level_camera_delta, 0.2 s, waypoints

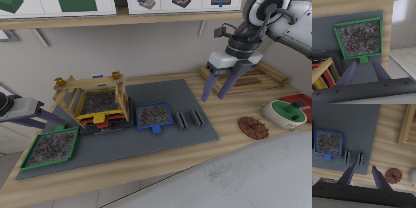R 221 291 286, 0 100 -2, 98 0 20, 62. L -435 383 218, -5 97 24, -98 0 -22, 62. Base. Camera 453, 0 76 65, 100 0 0

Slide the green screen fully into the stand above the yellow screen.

R500500500 L499524507500501500500 B500500500
